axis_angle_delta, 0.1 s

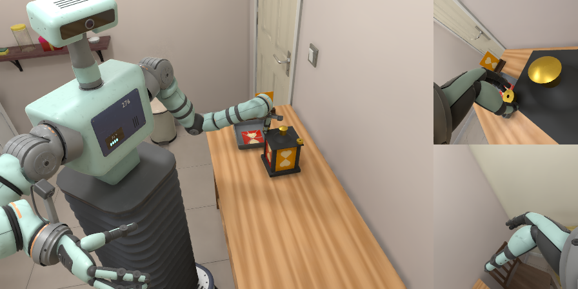R 447 -341 581, 61 74 -27, 77 -63 0, 81, tips 13 -10 103, 18 89 104, 3 90 105. L 310 546 179, 2 0 -100, 26 -97 1, 34, tips 13 -16 104, 20 -63 106, 5 -62 105. Base. Camera 709 -502 1008, -41 65 -63, 87 49 -6

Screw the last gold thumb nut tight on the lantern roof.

right position: 0.1 -0.1 0.0; rotation: 0.10 -0.88 0.47 0.1
left position: 0.1 -0.3 -0.1; rotation: 0.02 0.12 0.99 11.2; gripper: 3.3; thumb: 0.0 -0.1 0.0; middle: 0.0 0.0 0.0
base: 0.0 0.0 0.0
